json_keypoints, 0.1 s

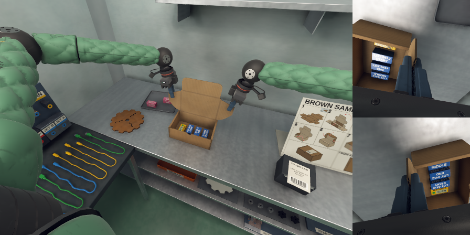R 768 -39 186, 1 21 -98, -100 7 1, 2. L 783 272 185, -1 -21 -98, 100 -1 -1, 2. Base. Camera 143 29 658, 69 24 -69, 33 -95 0
{"right": {"points": [767.4, -64.6, 303.3, 779.1, -40.1, 185.9, 757.0, -38.6, 186.0]}, "left": {"points": [783.8, 297.1, 302.4, 793.7, 271.7, 185.0, 771.6, 271.9, 185.2]}, "base": [0.0, 0.0, 0.000]}

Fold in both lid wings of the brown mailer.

{"right": {"points": [760.5, -63.8, 302.9, 773.3, -40.4, 185.4, 753.5, -37.3, 185.6]}, "left": {"points": [776.8, 297.0, 302.7, 788.1, 272.5, 185.3, 767.7, 270.7, 185.5]}}
